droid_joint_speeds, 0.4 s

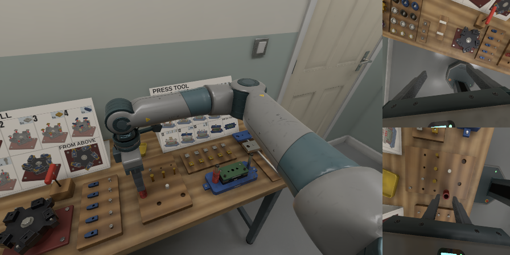R joints 88 20 -89 108 -92 91 0, 530 -16 925, 0 0 -100, -100 2 0, 40. L joints 112 76 -80 128 -65 111 -98, 391 402 1125, 0 0 -100, 41 -91 0, 128. Torso joints 683. Base. Camera 135 -32 1422, 73 -31 -61, -39 -92 0

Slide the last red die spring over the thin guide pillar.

[-0.04, 0.01, -0.03, 0.00, -0.05, -0.03, -0.01, 0.68, 0.00, 0.00, 0.00, 0.00, 0.00, 0.00, 0.00, 0.00, 0.000, 0.000, 0.000, 0.000]
